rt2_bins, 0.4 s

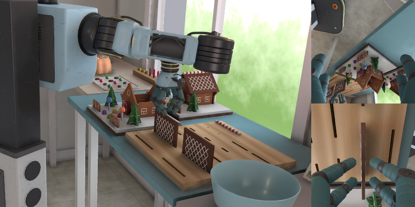R 326 -271 950, 0 0 -100, -87 50 0, 20, tips 19 -18 131, 19 18 131, -19 18 131, -19 -18 131. L 383 308 1045, 11 -43 -90, 97 23 1, 112, tips 19 66 131, 19 -66 131, -19 -66 131, -19 66 131. Base. Camera -783 -903 1352, 82 50 -29, 54 -84 6

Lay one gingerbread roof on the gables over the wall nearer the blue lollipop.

0 129 129 128 128 128 128 209 128 128 128 128 128 128 128 128 128 128 128 128 128 128 128 128 128 128 0 128 128 128 128 128 128 128 128 128 128 128 128 128 128 128
